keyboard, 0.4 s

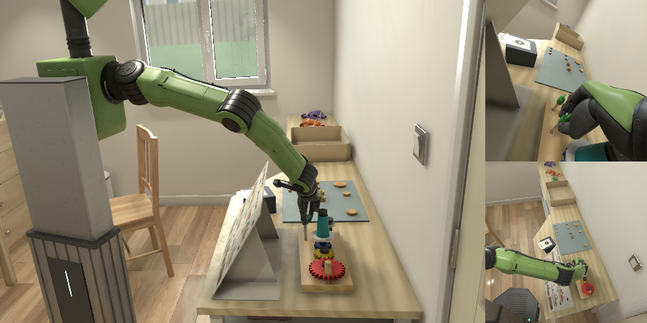R 166 628 1214, -6 100 5, 43 -1 90, 8, tips 16 34 124, 24 57 125, 6 57 125, -10 43 56. Base. Camera 737, -2 32 95, 100 6 0

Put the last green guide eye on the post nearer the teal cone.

> d1 f4 e3 x8
